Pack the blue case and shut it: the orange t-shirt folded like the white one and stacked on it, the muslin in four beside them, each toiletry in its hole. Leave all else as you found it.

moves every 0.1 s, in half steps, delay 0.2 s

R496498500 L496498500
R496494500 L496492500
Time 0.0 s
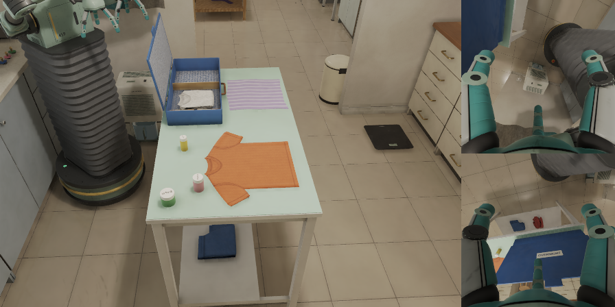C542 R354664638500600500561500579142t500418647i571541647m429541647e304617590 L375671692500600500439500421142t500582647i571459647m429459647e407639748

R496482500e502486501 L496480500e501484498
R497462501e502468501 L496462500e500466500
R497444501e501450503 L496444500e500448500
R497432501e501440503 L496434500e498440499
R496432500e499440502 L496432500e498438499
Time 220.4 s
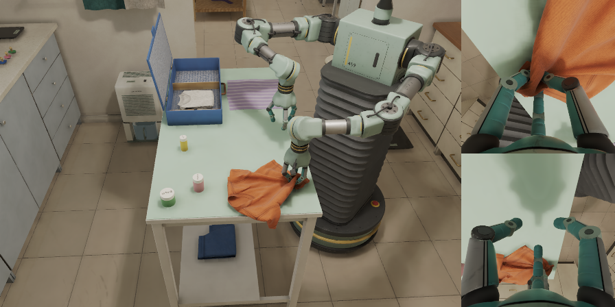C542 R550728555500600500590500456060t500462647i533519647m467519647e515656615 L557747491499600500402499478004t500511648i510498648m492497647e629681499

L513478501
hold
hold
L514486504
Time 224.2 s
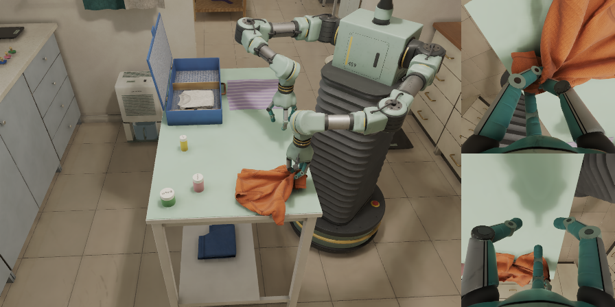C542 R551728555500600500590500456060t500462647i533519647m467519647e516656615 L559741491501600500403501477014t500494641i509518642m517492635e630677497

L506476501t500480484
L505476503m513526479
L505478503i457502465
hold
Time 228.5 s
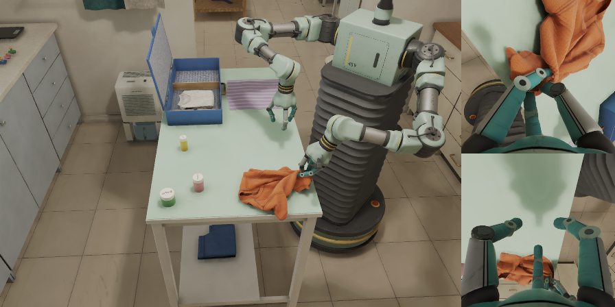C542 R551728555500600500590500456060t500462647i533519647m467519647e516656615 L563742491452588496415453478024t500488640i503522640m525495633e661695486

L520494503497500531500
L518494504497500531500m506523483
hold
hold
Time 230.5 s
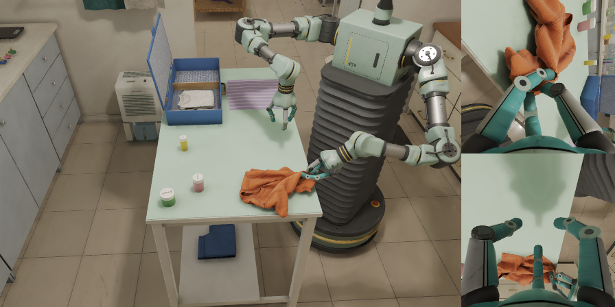C542 R551728555500600500590500456060t500462647i533519647m467519647e515656615 L567744491420560493442421480025t500488639i503522639m525495632e684715492

hold
hold
hold
hold
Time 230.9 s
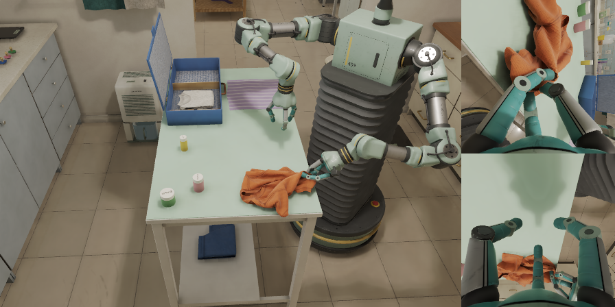C542 R550728555500600500590500456060t500462647i533519647m467519647e515656615 L567745491418557493445419481025t500487639i503522639m525495632e686717494

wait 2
L516488501500500504500
L521488501499500506500
L522490502497500508500
L524490503497500508500
hold
L521486501499498506500
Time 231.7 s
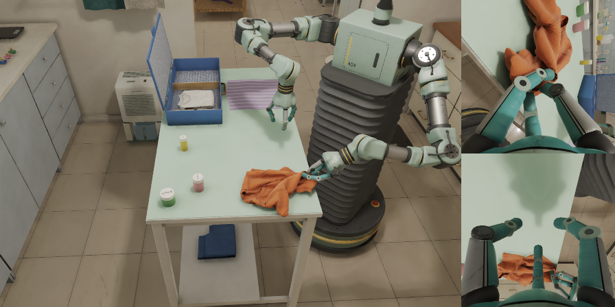C542 R550728555500600500590500456060t500462647i533519647m467519647e515656615 L568745491417556493446418481025t500487639i503522639m526495632e688718494

hold
hold
hold
L522486499
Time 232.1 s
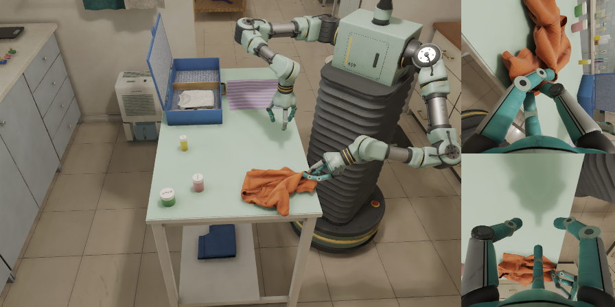C542 R550728555500600500590499456060t500462647i533519647m467519647e515656615 L568745492416554493448417481025t500487639i503522639m526495632e689719495

L523488500499500506500
L528488501497500508500
L528488501498500511500
L526486500497498508500
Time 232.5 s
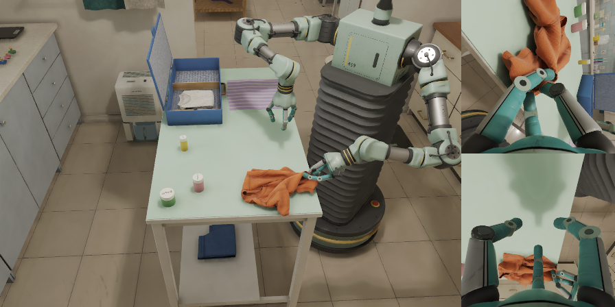C542 R550728555500600500590499456060t500462647i533519647m467519647e515656615 L569746492416553493448416481025t500487639i503522639m526495632e689719495

Lt500487488
hold
hold
L525486501499498506500
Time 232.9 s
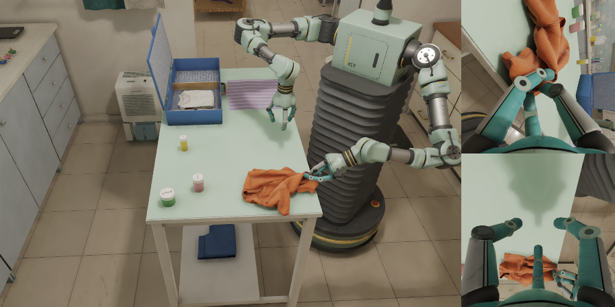C542 R550728555500600500590499456060t500462647i533519647m467519647e515656615 L569746492414551493451415482025t500487639i503522639m526495632e691720496

L529486502
L532488501497498508500
L532486501497500508500t500486487i464497472
L531486500
L529484499499498506500
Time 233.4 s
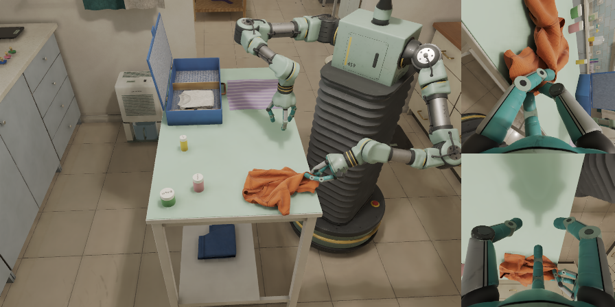C542 R550728555500600500590499456060t500462647i533519647m467519647e516656615 L570746492414550493452414482025t500487639i503522639m526495632e693721497

hold
L526484500
hold
hold
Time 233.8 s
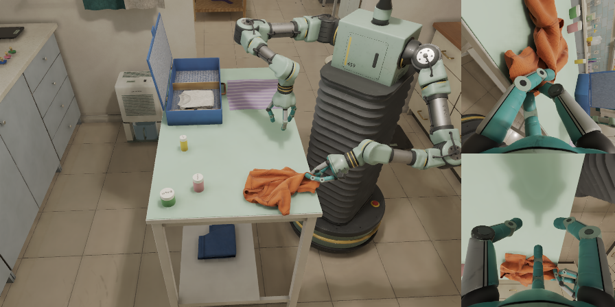C542 R550728555501600500590499456060t500462647i533519647m467519647e516656615 L571746492413548493453413482026t500486639i503522639m526495632e694721497

hold
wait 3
Lm504523485
L526488500498498503500
L527490498497498505500t500488488
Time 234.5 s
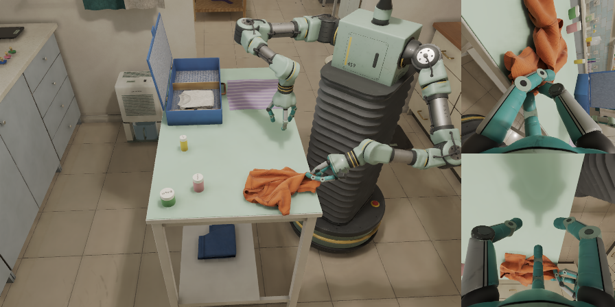C542 R550728555500600500590499456060t500462647i533519647m467519647e516656615 L571746492413548493454413482026t500486639i502523639m527495631e694721498

L531490500499498506500
L533490500497498508500
L535490501
L532488498499498506500
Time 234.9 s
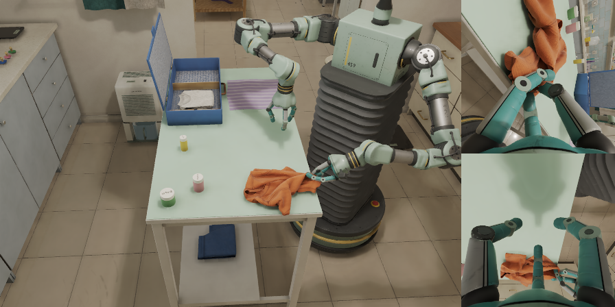C542 R550728555501600500590499456060t500462647i533519647m467519647e516656615 L572746492412547493455412482027t500486638i502523639m527495631e695722498

hold
hold
hold
hold
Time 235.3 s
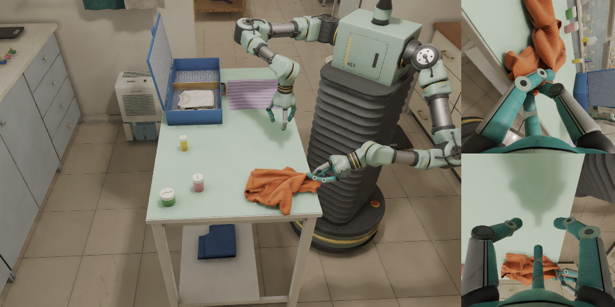C542 R550728555501600500590499456060t500462647i533519647m467519647e516656615 L573747492411545494457412482026t500487639i502523639m527495631e697722499

L531488500498498503500
L533488500499496506500t500488489
L538490500497496508500
L538490500497496508500
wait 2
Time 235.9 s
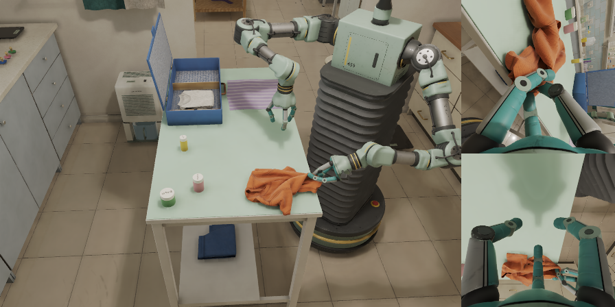C542 R550728555501600500590499456060t500462647i533519647m467519647e516656615 L573747492410544494458411482027t500486638i502523639m527495631e698723499

L533486500498498503500t500488488
hold
hold
hold
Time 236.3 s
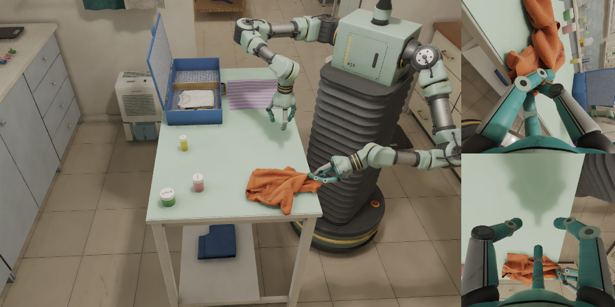C542 R550728555501600500590499456060t500462647i533519647m467519647e516656615 L574747492409542493460410482027t500486639i502523639m527495631e699723500

hold
Lt500488489m504522486
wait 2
L533488500498496503500
L536490499499496506500
L540490499497496508500
L540490499497498508500
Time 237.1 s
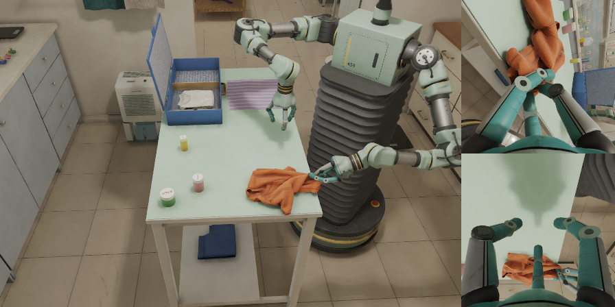C542 R550728555501600500590499456060t500462647i533519647m467519647e516656615 L574747492409542494460410483027t500486638i502523639m527495631e700723500

L540490499497498508500
hold
hold
hold
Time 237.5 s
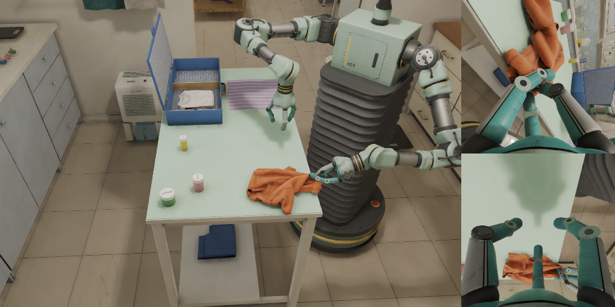C542 R550728555501600500590499456060t500462647i533519647m467519647e516656615 L575747492408539494462409483027t500486639i502523639m527495631e702724501

L527488498
hold
hold
hold
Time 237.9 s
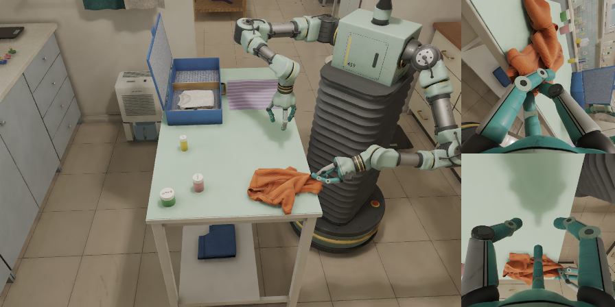C542 R550728555501600500590499456060t500462647i533519647m467519647e516656615 L576747492408538494463409483028t500486638i502523639m527495631e702724501

hold
L533488500
L538490500
L540490499
L542490500
Li466496474m503522487
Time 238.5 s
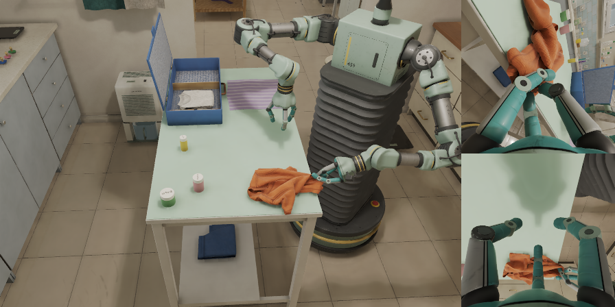C542 R550728555501600500590499456060t500462647i533519647m467519647e516656615 L577747492408538493463409483027t500486638i502523638m527495631e703724501

hold
hold
hold
hold
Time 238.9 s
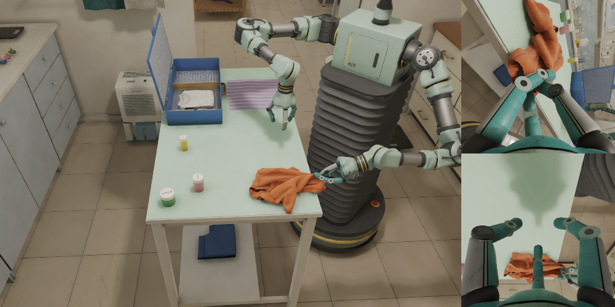C542 R550728555500600500590499456060t500462647i533519647m467519647e516656615 L579747492408538493463408483028t500485638i501523638m528496630e705724502

hold
L532492498
L534492498
L538494500
L538494500
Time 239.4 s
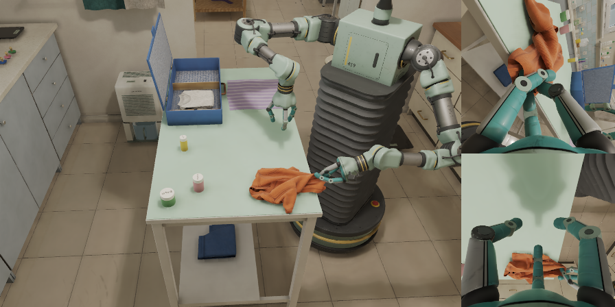C542 R550728555500600500590499456060t500462647i533519647m467519647e516656615 L579747492408538493463408483028t500486638i501523638m528495630e705724502

Li475493484m499517494
L514498500t500492493m497516496
hold
Lt500492492
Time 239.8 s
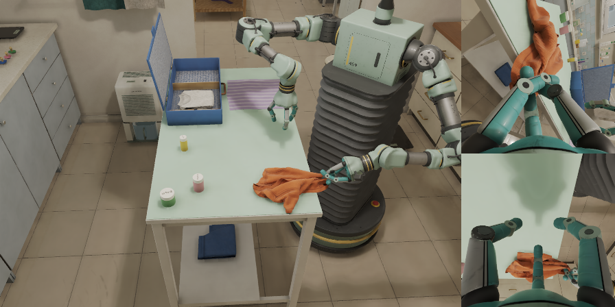C542 R552728555500600500590500456060t500462647i533519647m467519647e516656615 L584747492408537492464408483033t500483635i494525632m531501625e708723502

hold
hold
hold
L513496501
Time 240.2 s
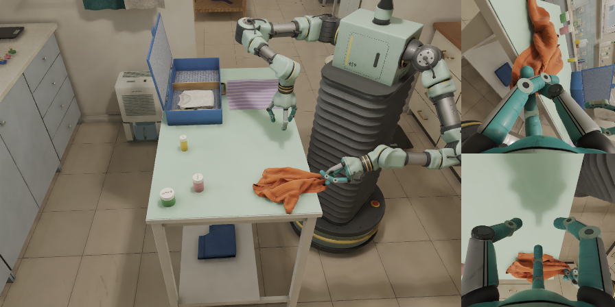C542 R551728555500600500590500456060t500462647i533519647m467519647e516657615 L583747492408537493464408483033t500483636i494525632m531501626e708723502

L516496501
L521498501
L521498501
hold
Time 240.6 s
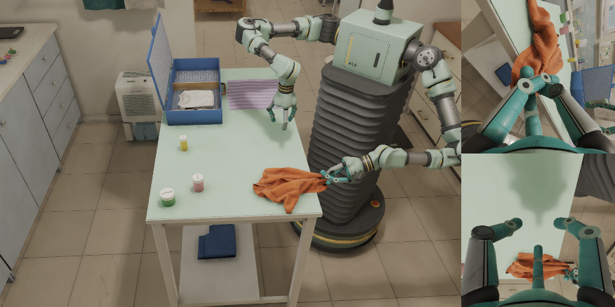C542 R551728555500600500590500456060t500462647i533519647m467519647e516657615 L584747492408537492464408483033t500484636i494525632m532501625e709723502

L516496501
hold
hold
hold
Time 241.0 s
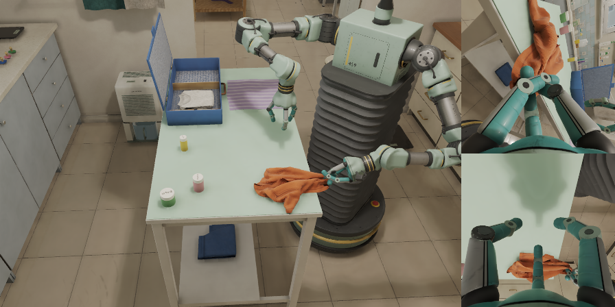C542 R551728555500600500590500456060t500462647i533519647m467519647e516657615 L585747492407537493464408483033t500483635i494525632m531501625e710722503

L516498501
L521498501
L525500501
L525500501
hold
Lt500490491
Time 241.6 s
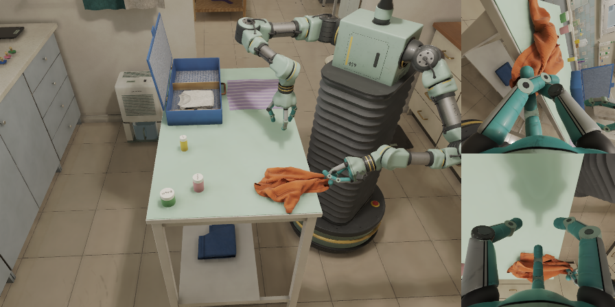C542 R551728555500600500590500456060t500462647i533519647m467519647e516657615 L586747492407537493464408483033t500484636i494525632m532501625e711722503

L516496501
hold
hold
hold
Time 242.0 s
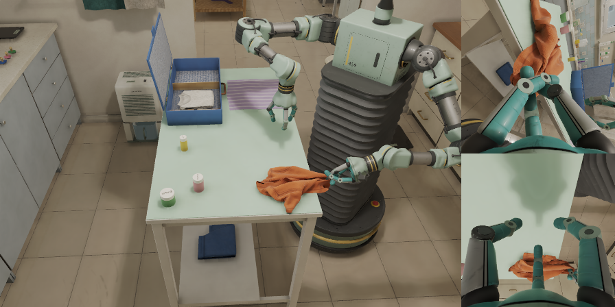C542 R551728555500600500590500456060t500462647i533519647m467519647e516657615 L588747492407537492465408483033t500483636i494525632m531501626e713722503

hold
hold
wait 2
L513498501
L518498502t500490490
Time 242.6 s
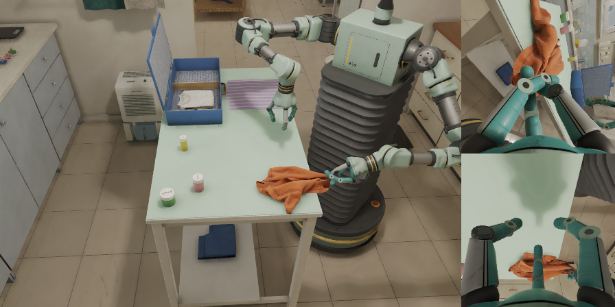C542 R551728555500600500590500456060t500462647i533519647m467519647e516657615 L588747492407537492465408483033t500484637i494525632m531501626e713722503

L522498502
L522498502
hold
L516498501
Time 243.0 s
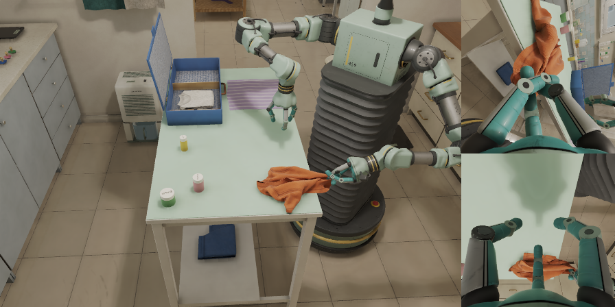C542 R551728555500600500590500456060t500462647i533519647m467519647e516657615 L589747492407537493465408483033t500484636i494525632m531501626e714721503

Lt500492492
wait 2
L518498502
L521498501t500491491
L525500501
L526500500m497515495
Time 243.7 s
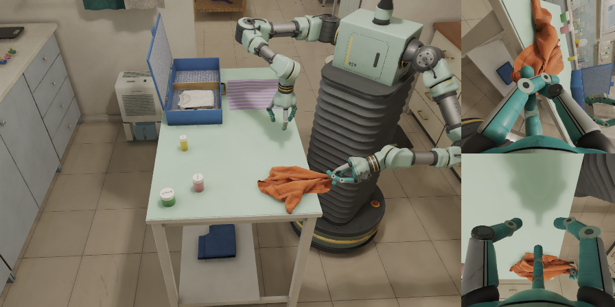C542 R551728555500600500590500456060t500462647i533519647m467519647e516657615 L589748493407537493465408483033t500484636i494525632m531501626e715721503

hold
L519498500
hold
hold
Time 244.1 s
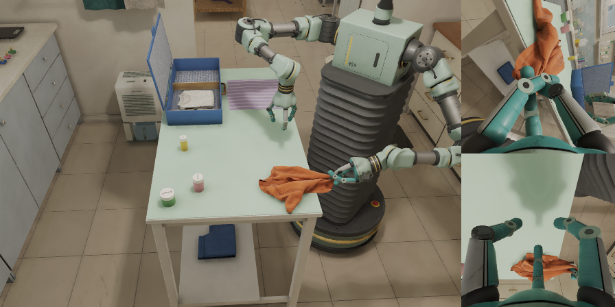C542 R551728555500600500590500456060t500462647i533519647m467519647e516657615 L591748493407537493465408483033t500484637i494525632m531502625e716721504

hold
L519498500
L523498500
L528498501
L529498502
hold
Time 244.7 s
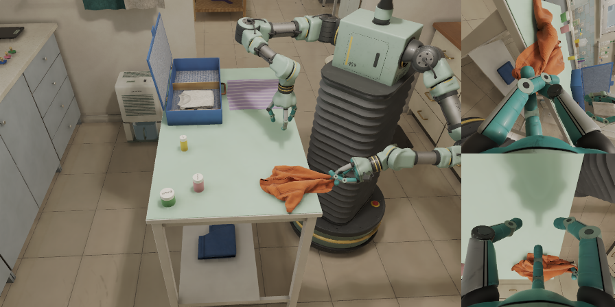C542 R551728555500600500590500456060t500462647i533519647m467519647e516657615 L592748493407537493465408483033t500484637i494525632m531502626e717720504

hold
Lt500494494
hold
hold
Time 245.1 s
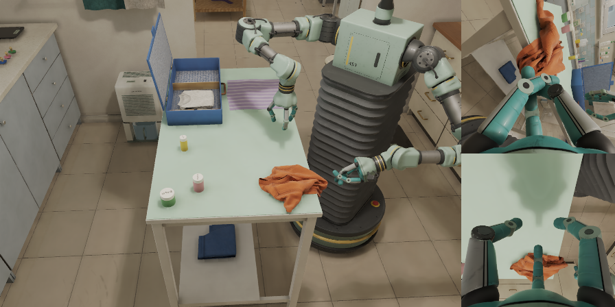C542 R551728555500600500590500456060t500462647i533519647m467519647e516657615 L596748493408537492464408483034t500481634i493525632m530502626e720719504

Lt500523514i511473515m466496521
hold
Li509474513m468497518
L498498503m474500513
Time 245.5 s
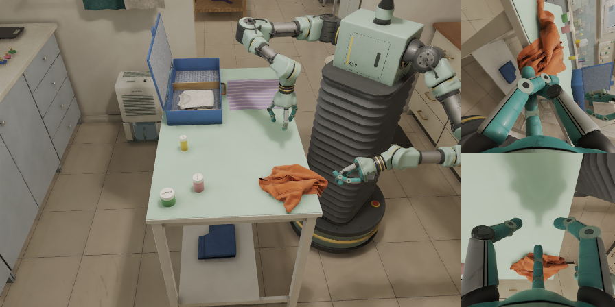C542 R551728555500600500590500456060t500462647i533519647m467519647e516657615 L595748492408537492464408483031t500482634i495524634m528501628e720719504

hold
Lt500506502
hold
Lm483502507
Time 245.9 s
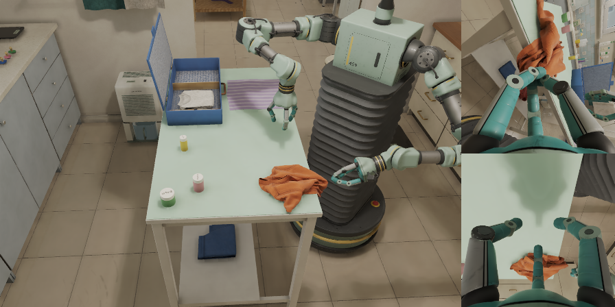C542 R551728555500600500590500456060t500462647i533519647m467519647e516657615 L595748492408537492464408483005t500498644i510512645m513495639e719719504

Li494487501
Li494488502
Lm483501508
hold
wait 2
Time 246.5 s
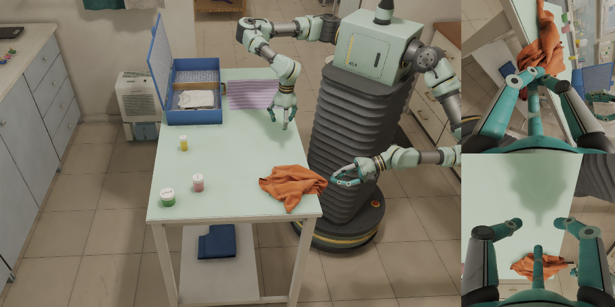C542 R551728555500600500590500456060t500462647i533519647m467519647e516657615 L595748492408537492464408483002t500501645i512509647m511495639e719719504

L501496503i493491500
hold
hold
Lt500502501m486502506
Lt500501500i491492499m488503505
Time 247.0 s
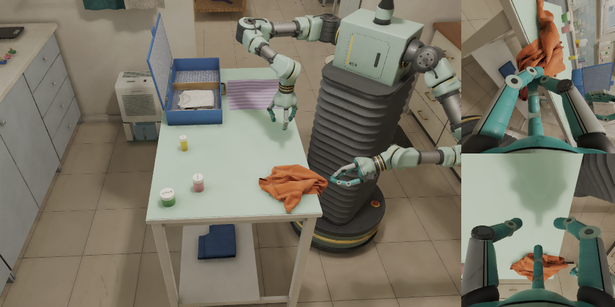C542 R551728555500600500590500456060t500462647i533519647m467519647e516657615 L595748493408537492464408483002t500501645i512509647m509494640e719719504

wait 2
Lt500501500i490493498m489504504
Lt500500501
Lt500503501i493494499m489500505
L501494503t500525508i510485506m471490512
L501490503t500556508i540467507m442473513
L501488503t500567503i555459501m432467505
L501488503t500552494i548467494m446474495
L499488502t500529492i527480492m470487492
